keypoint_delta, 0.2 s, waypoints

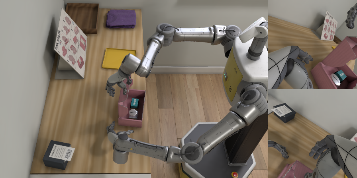R -46 1273 1051, 22 97 -2, -97 22 12, 46, tips 14 20 134, 25 82 135, 7 82 135, -11 82 131. L -22 1449 948, 47 41 78, 88 -16 -45, 103, tips 9 8 134, 25 -111 135, 6 -111 135, -12 -111 132. Base. Camera 2292, 2 76 65, 100 -3 0

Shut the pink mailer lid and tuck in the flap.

R508511497495501501506499500t500506500i499496500m500498500r500499500 L507505529495502502503500498t500500500i500500500m500500500r500500500 B500500500
